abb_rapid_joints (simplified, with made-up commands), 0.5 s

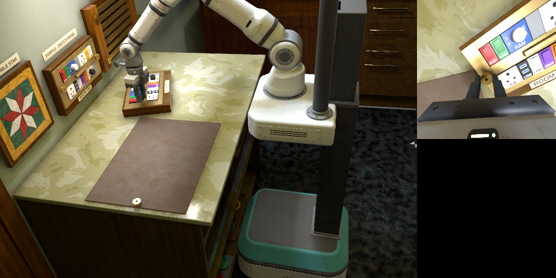R joints -4 46 92 0 43 -167, 651 39 82, 0 0 -100, -15 -99 0, 25. Torso joints 580. Base. Camera -88 1347 940, 27 -75 -60, -96 -26 -9
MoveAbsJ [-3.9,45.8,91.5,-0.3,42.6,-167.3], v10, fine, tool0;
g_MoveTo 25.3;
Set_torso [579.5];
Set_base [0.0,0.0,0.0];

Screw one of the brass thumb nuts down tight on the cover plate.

MoveAbsJ [-3.9,46.8,91.6,-0.3,41.5,-167.2], v30, fine, tool0;
g_MoveTo 1.4;
Set_base [0.1,0.0,0.0];
